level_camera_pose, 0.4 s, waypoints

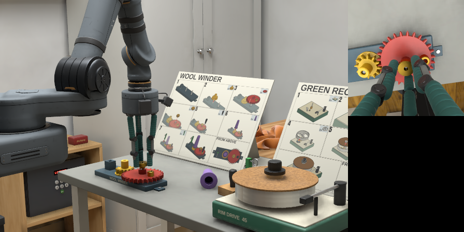R -99 413 1565, 0 100 0, 97 0 -26, 28. Base. Camera 482, 0 18 98, 100 2 0
R475603641500600500597500474028 B500500500

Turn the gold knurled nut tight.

R475603641500600500597500475038
